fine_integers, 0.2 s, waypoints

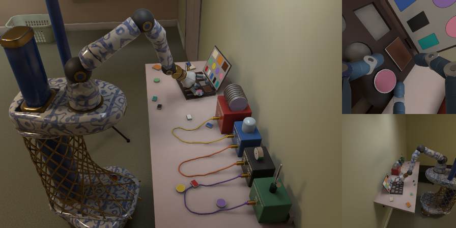R 580 347 44, 69 33 -65, 64 -71 31, 52, tips 0 -34 147, 29 17 146, -29 17 147. Base. Camera 573 -1028 1002, -9 76 -65, 99 12 0
57972,34686,4387,-25733,-11945,-13139,5155,0,-3374,14667,2908,1656,14631,-2946,1722,14685,0,0,0

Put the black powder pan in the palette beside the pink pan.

57881,34788,4386,-25682,-11855,-13150,5154,0,-3330,14665,2923,1652,14624,-2958,1723,14679,1,2,0
